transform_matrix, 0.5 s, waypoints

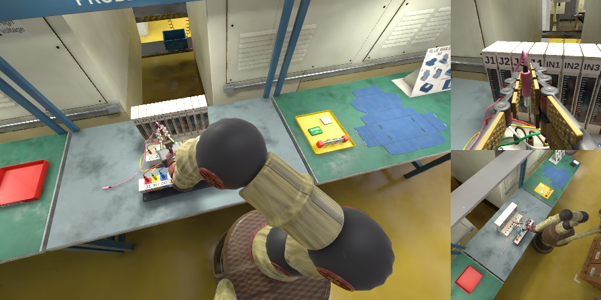R 586 332 266, 95 27 -14, 27 -96 0, 12. Base. Camera 45 173 924, 50 -12 -86, -23 -97 0
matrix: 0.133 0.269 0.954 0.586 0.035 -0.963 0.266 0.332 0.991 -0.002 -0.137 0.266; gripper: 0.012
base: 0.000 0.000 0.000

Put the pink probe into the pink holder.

matrix: 0.131 0.268 0.955 0.583 0.038 -0.963 0.265 0.337 0.991 0.002 -0.137 0.266; gripper: 0.007
base: 0.008 -0.015 0.000
